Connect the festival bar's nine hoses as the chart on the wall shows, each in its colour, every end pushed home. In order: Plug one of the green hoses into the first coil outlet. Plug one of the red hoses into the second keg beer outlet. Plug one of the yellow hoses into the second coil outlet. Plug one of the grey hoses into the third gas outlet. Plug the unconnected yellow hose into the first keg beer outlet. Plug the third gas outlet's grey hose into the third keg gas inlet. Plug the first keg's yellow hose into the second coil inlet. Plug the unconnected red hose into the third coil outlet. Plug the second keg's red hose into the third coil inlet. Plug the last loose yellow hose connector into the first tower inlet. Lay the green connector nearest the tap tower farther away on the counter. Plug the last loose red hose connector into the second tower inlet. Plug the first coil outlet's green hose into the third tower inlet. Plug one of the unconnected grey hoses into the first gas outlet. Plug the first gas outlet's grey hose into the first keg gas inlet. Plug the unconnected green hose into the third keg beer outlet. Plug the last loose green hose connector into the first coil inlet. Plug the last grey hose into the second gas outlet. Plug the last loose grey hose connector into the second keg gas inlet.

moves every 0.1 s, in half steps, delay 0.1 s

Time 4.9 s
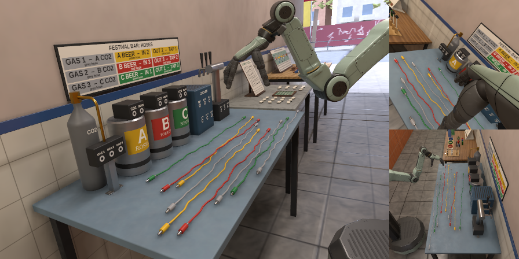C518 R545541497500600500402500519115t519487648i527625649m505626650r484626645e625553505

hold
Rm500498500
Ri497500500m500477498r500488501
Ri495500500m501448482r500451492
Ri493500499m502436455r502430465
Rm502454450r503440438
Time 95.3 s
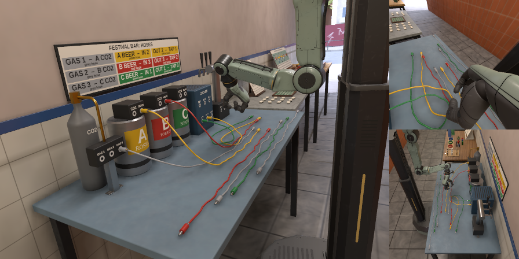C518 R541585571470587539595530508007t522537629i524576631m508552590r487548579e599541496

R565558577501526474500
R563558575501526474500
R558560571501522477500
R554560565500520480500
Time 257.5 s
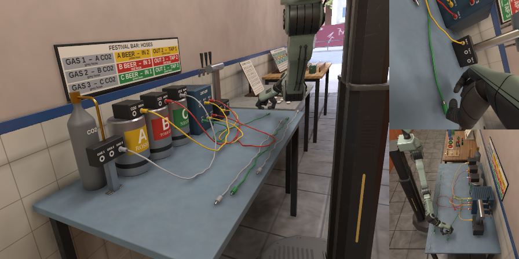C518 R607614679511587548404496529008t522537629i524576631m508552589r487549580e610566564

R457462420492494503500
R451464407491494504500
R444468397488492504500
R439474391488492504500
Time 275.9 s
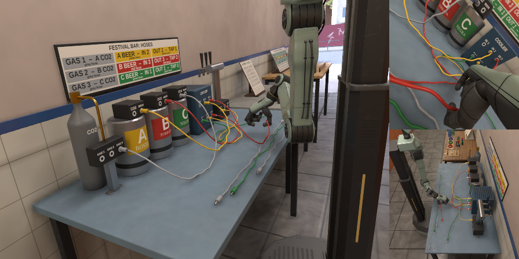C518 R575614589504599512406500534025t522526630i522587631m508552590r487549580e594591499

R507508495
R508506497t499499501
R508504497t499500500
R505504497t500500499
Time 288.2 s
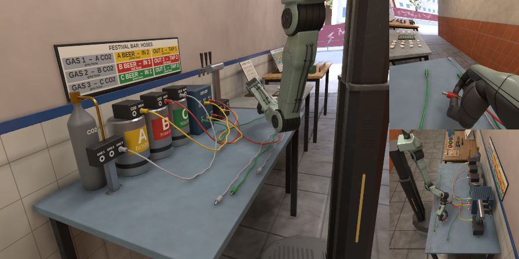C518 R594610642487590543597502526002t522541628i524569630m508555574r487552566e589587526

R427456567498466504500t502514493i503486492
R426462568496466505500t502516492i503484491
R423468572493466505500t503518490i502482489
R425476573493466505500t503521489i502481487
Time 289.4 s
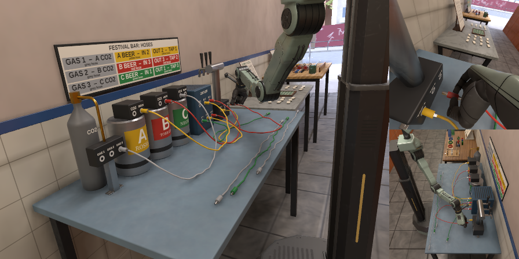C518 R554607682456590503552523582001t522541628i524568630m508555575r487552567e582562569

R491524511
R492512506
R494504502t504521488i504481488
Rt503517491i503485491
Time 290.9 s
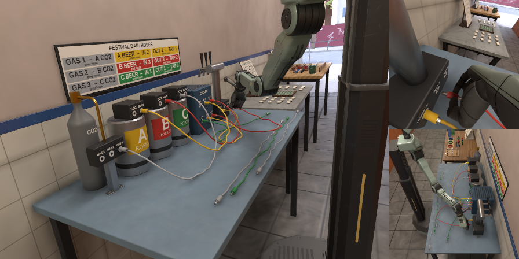C518 R551613686454589499548526584002t522541628i525569631m508555575r486552567e581558573

R491502511
R488502511
R487500507
R489498505
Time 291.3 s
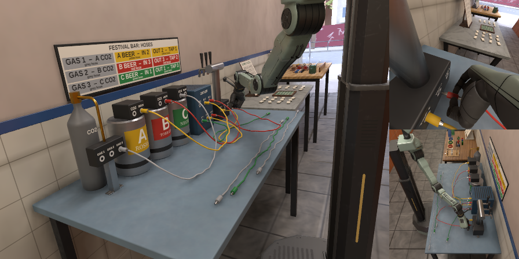C518 R550613687454589499548526584002t522541628i525569631m508555575r486552567e580555575

R491498504
R491498501500506500500
R490498497500512500500
R490498497t503511494i502490494m500499501
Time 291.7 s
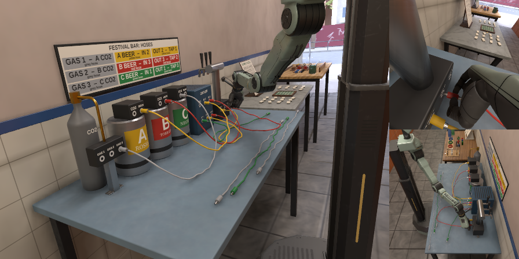C518 R548613688454589500550526583002t522541628i525569631m508555575r486552567e579554576

R490498500500504500500t503513493i502488493
R491498504t503516492i502486491
R490500507t504518491i503484490
R489500505t504520490i504482489
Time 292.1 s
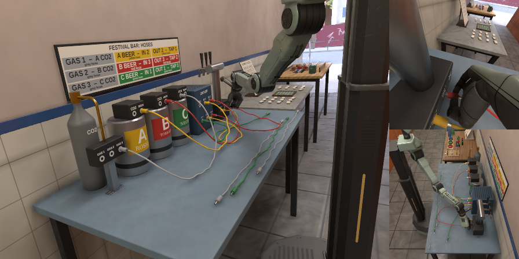C518 R547612688454589502553526581001t522541628i524569630m508554576r486552567e578554576

R490500503t505522488i504480488
hold
hold
R492500499501502502500
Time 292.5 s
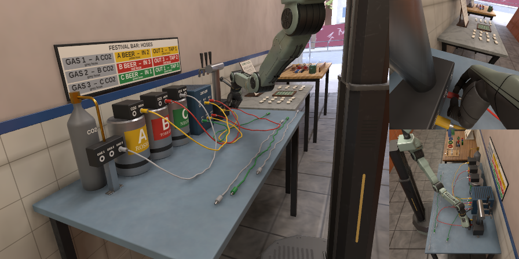C518 R546613689454589502553526581001t522541628i525569630m508554576r486552567e577553576

R489500498502504503500
R482498503502504503500
R475494506
R473494510
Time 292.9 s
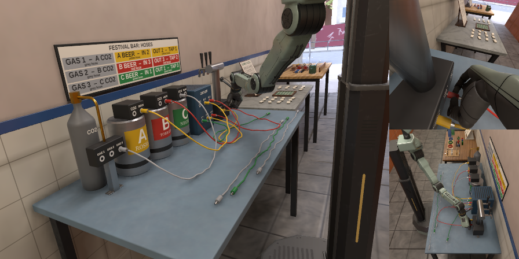C518 R546613688453588504555526579000t521542628i525569630m508554576r486552567e577554576

R469498512
R470498514
R474494511t505520489i504479487
R473494510
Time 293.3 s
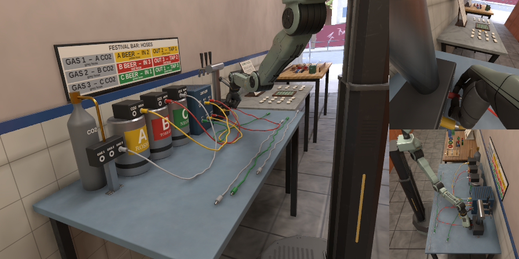C518 R544612689453588504555526579000t519542627i525569630m508554576r486552567e576552577

R475496506
R486498500
R496498498
R505500497
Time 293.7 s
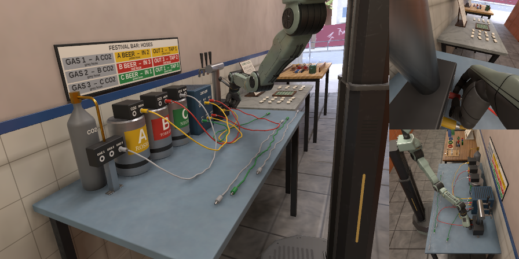C518 R543612690452588504555526579000t518543627i524569631m508554576r486552567e576553577

R508500494
R505500494
R507500495
hold
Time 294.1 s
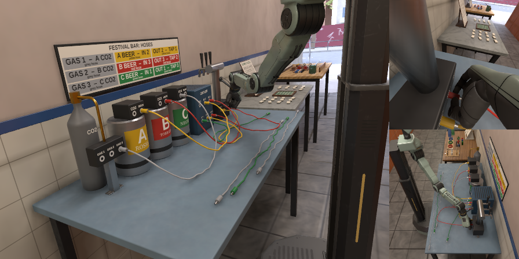C518 R544612689452588504555526580000t520542627i524569631m508554576r486552567e577554576

R506500498
hold
R508500497
Rt504519489i504482488
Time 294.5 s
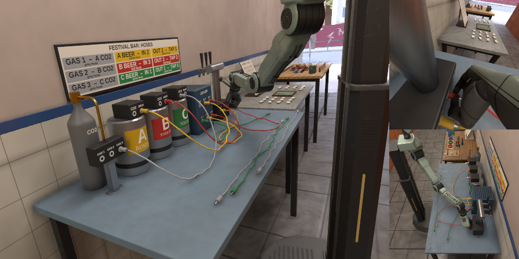C518 R544612689453588504554526580000t520542628i524569631m508554576r486552567e577554576

R506500498t502509496i502491495
R502500499t500499500i500499500
R500500500i500501500
hold
R503498498t501500499i500501499
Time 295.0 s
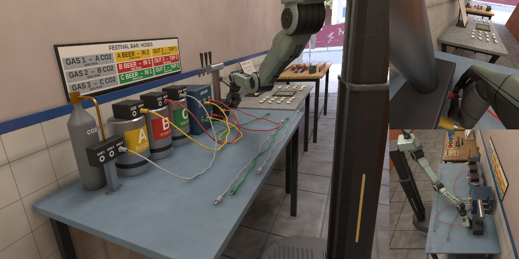C518 R544612689453588504555526580003t520539628i524570631m508554576r486552567e577553576

R505494497t500499500i499502500
R510486497t500496500i499504500
R517480496
R524474493t501498500i500504500m500499505r500498504
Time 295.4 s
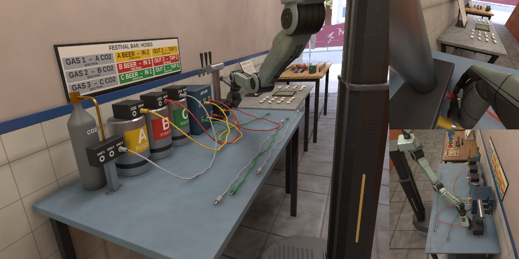C518 R546611689453588504555526580006t520538628i524572631m508554576r486552567e578554576

R530468491499504498500t501501500m500499507r501497507
R545460490502514496500i500501500m500500507r501498509
R560458487504526495500t501501501m500500507r500499507
R568462486503538493500m500500507r500500505
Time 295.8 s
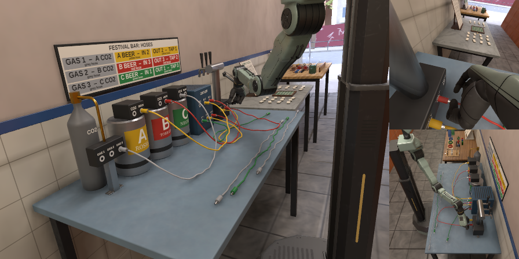C518 R553604687454589507559524577008t521537628i524576631m508553582r487549574e580558573

R572468488503544490500
R572476491503546488500r500500502
R570484492503548488500m500500501
R572488491505548489500
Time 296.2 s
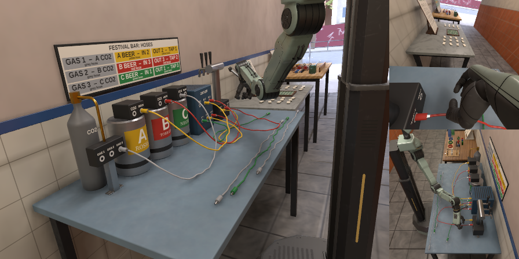C518 R569597685464591523581518555008t522537629i524576631m508553589r487549579e581562570

R572488488505548489500
R571484486503548488500
R571480486505548487500
R573478482505548487500
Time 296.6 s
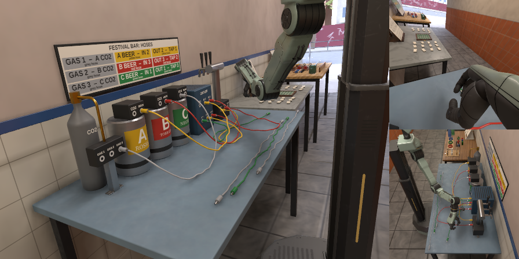C518 R585594683482592536597510523008t522537629i524576631m508553589r486549580e582562570

R573474478503548488500
R565472478503544490500
R555474480503538490500
R541486488501528492500
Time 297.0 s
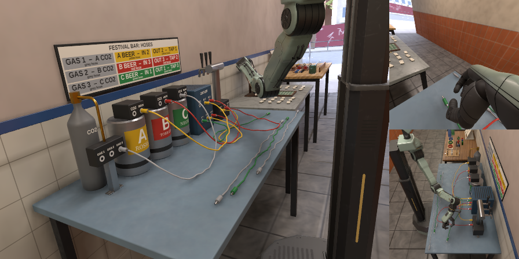C518 R602588679503591542599502489008t522537629i524576631m508553589r486549580e582559572

R529500496501520494500
R517506503
R508510504
R502508503500502500500
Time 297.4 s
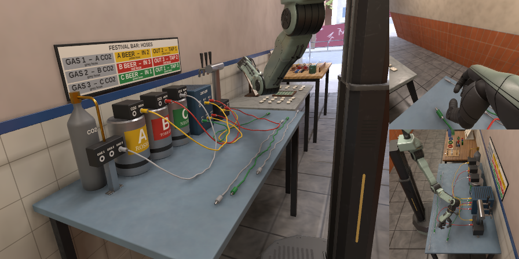C518 R609587678513590542597499474008t522537629i524576631m508553589r486549580e583557575

hold
hold
hold
R500502500
R500512500e500510500
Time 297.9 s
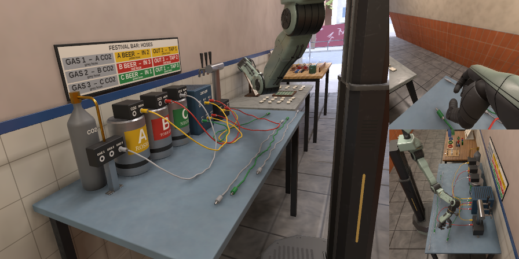C518 R609588678513590542596499473008t522537629i524576631m508553589r486549580e583556575

R500526500e500526500
R500540500e500540500
R500550500e500546497
R500552500e500546497
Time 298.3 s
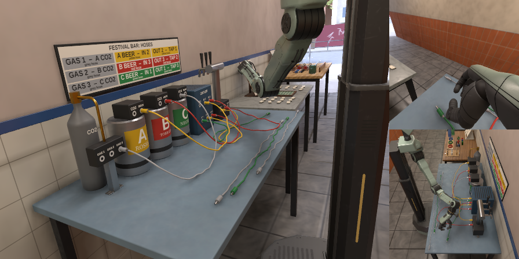C518 R609594678513590542596499473008t522537629i524576631m508553589r486549580e583561575

R500546500e499544498
R500540500e500542500
R500540500e500542500
R500540500e500542500
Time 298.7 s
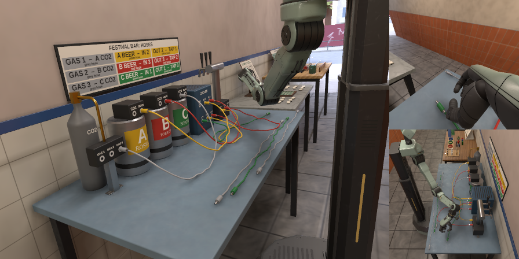C518 R609605678513590542596499473008t522537629i524576631m508553589r486549580e583571575

R500540500e500542500
R500530500e500540500
R499514498e500526500
hold
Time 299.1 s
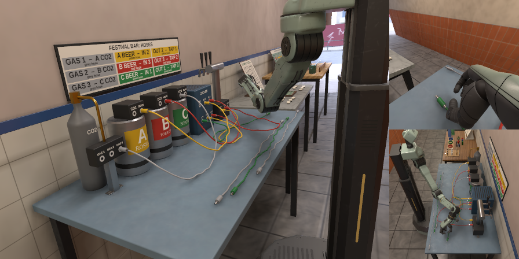C518 R609613679513590542596499473008t522537629i524576631m508553589r486549580e583580575

R502500499
R502502499
hold
hold
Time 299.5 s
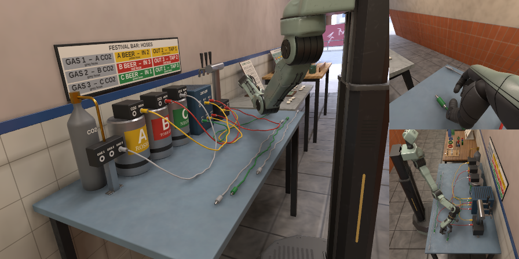C518 R609613678513590542596499473008t522537629i524576631m508553589r486549580e583581575

R500508500
R500516500499498498500
R499520498
R497518500500500500500
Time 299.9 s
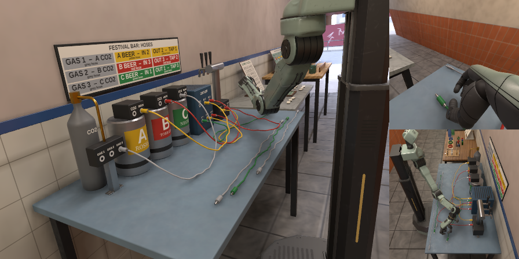C518 R609616678513590541597498474008t522537629i524576631m508553589r486549580e583581575

R500512500
R500506500
hold
hold
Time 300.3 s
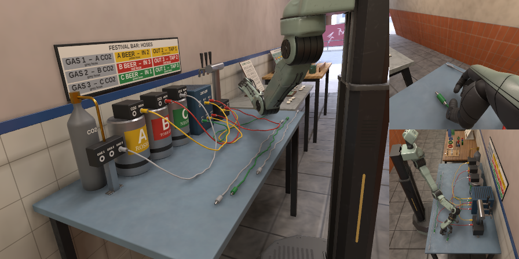C518 R609618678513590542596498474008t522537629i524576631m508553589r486549580e583582575

hold
R503510510
R506522523
R509530530
R510534532
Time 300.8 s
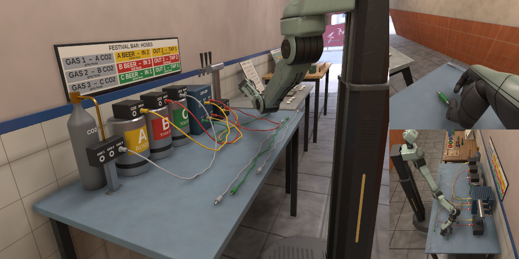C518 R610620681513590541596498474008t522537629i524576631m508553589r486549580e583579577

R507532524
R504526517
R501520509
R501514504
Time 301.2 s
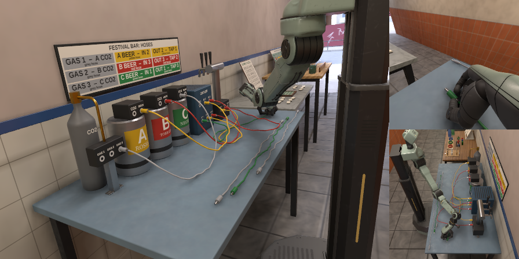C518 R611627686513590541596498474008t522537629i524576631m508553589r486549580e584573582

Rt500499500
hold
R500508500
Ri500500499
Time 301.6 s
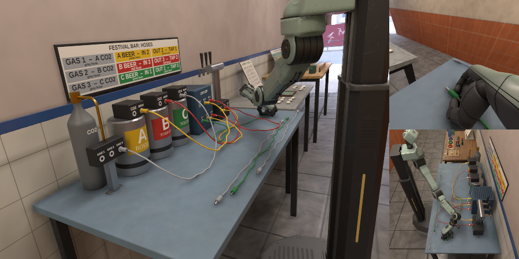C518 R612628687513590542596498474007t522538628i524576631m508553589r486549580e584572582

Rt500501500i500496498
Rt501511496i502488494m500500497r500500497
Rt502519492i504481491m500500496
R502504499t502520491i503482491r500500496
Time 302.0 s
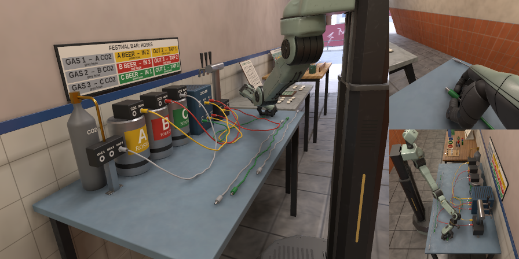C518 R611629687513590542597499474004t523539627i524572629m508553589r486549579e584572582

Rt502518492i503483491m500500496r500500497
Rt503519491i499482490m500500496r500500497
R500506497t504520490i496482490m500500496r500500497
Rt505520490m500500496r500501497
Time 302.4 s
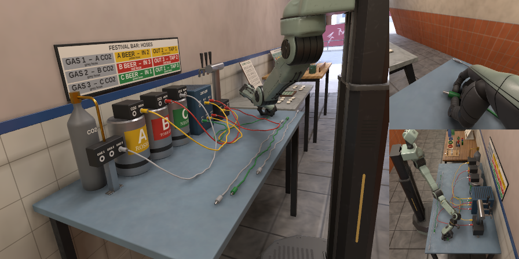C518 R612628687513590542596498474000t520543627i525570629m508553583r486549574e584572583

hold
Rm500500496r500501497
hold
Rt505520489i502481489m500501497r500501497
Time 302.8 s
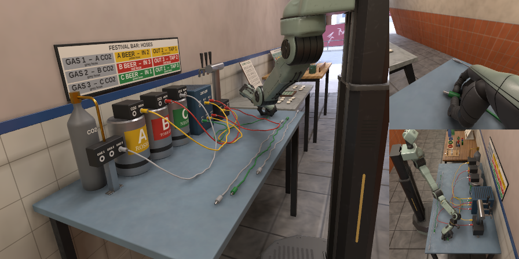C518 R612628687513590542596498474000t521543627i526570630m508553579r486550571e584572582

hold
hold
R497486500500498500500
R495466503500494503500
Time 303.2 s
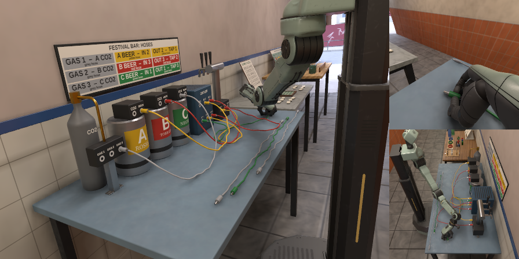C518 R612628687513590542596498474000t521543627i524570629m508554576r486551568e584572583

R491446519499482506500t505518490i504483490r500501499
R487438534499470508500t505514493i503486493m500501499r500501498
R476438546499464508500t504510496i502490496m500501498r500501498
R467440553500460510500t503509496i501491496
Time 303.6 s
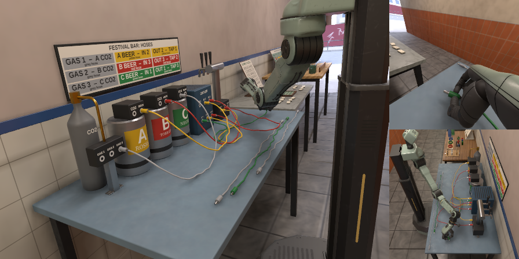C518 R609618691504591542599502487000t522543627i524571630m508554576r486552567e585573582

R457442550500456510500
R448446544500456510500t502512494i502488494m500500501r500500501
R440452536500456510500t502514493i503486493
R437460528499454508500t502516491i503484491
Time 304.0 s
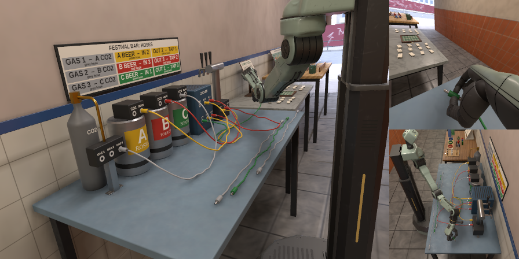C518 R599606702485591539598509518001t523542627i524571631m508555574r486552566e586568585

R432468519499452506500t503518490i504483490
R429480511498452504500t503520488i504481488
R428496500498454504500t503520489
R430508488498454504500t503521489i504480488
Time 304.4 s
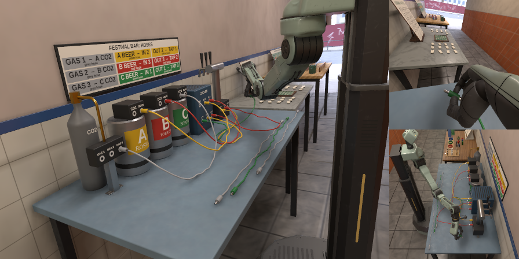C518 R584599706469590529585513550001t523543627i524571630m508555575r486552567e586565587

R432526477497454502500
R436540472496456501500
R443546472497462502500
R453548475497468502500
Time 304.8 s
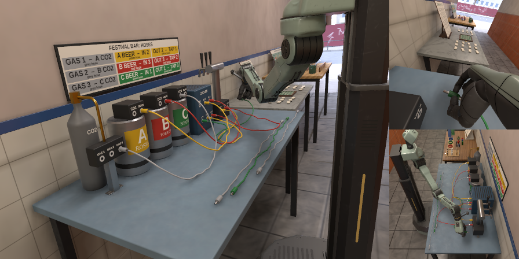C518 R569603701461591515564515576000t522544627i525571630m508555575r486552567e584569584

R463540482497478502500
R472530488498488501500
R480516497500494500500t504519490i503481489
R487506502t504515493i502484492m500500499r500500499
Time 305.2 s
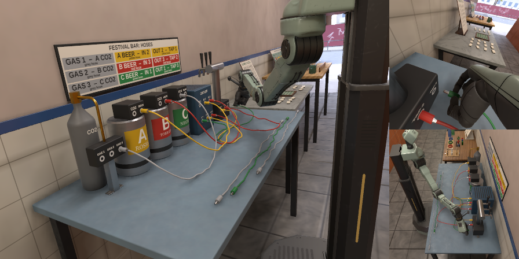C518 R560612697458591506549517585000t522544627i526571630m508555575r486552567e583573582

R494500502t503511495i501488495m500500498r500501498
Rt503509496i501490496m500500499r500500499
R500500500i500490495m500500501
R500500500r500500501
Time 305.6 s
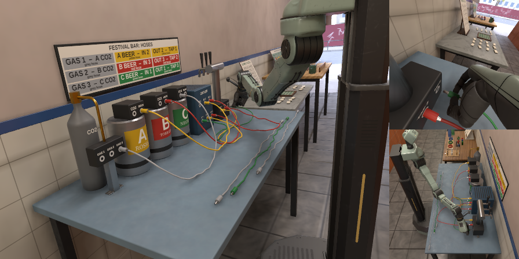C518 R558613697458591505548517586001t523543628i524571631m508555574r486552566e583572582

hold
hold
R491500501
R482500503
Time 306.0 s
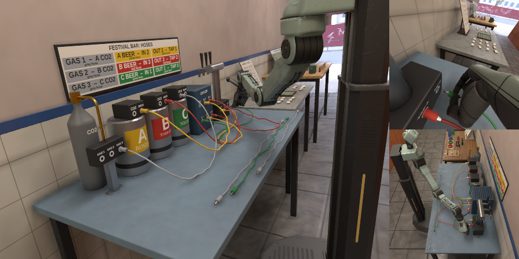C518 R558613698458591505548517586001t523543628i524571631m508555575r486552567e583572582

R481498504
R486498505
R489500505
R490500507
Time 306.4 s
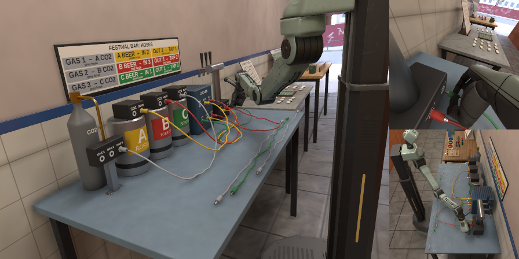C518 R555613699458591505548517586001t523543628i524571631m508555575r486552567e581570583

R493496507501496502500
R495494506502492503500
R493496505501494502500t502512495i502488493r500499501
R491498501t503514493i503486491
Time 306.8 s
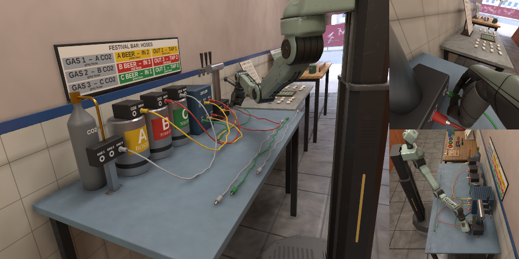C518 R553612700457590505545517588001t523543628i524571631m508555575r486552567e581569584

R491498504t504516492i504483490
R489498505t504518491i504482489
Rt504520489i504480488
R490500503t505521488i505479487
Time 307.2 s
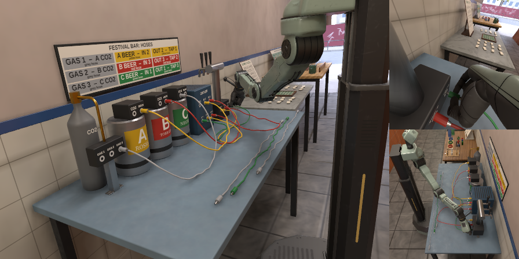C518 R552612700457590504545517588000t522543628i524571631m508555575r486552568e581567585

hold
hold
hold
R492498499499502498500
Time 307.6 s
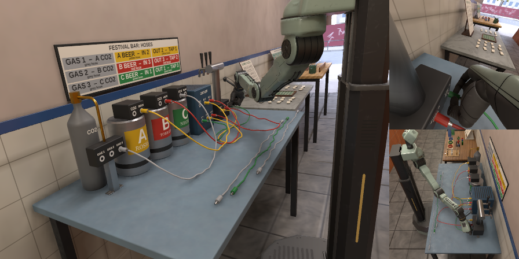C518 R552612701457590504545517588000t522543628i524571631m508555575r486552568e580567585

R489494498498504497500
R482492503498504497500
R476494507
R471496508
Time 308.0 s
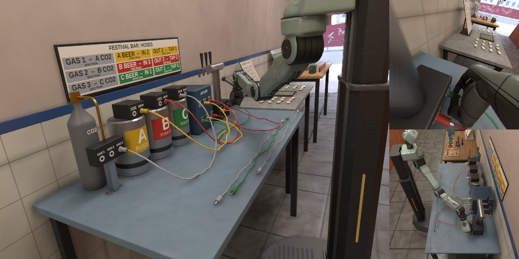C518 R552612701459591504548518586000t521543627i524571631m508555575r486552568e579566586

R466498507t505521489
R465498510
R470496509
hold
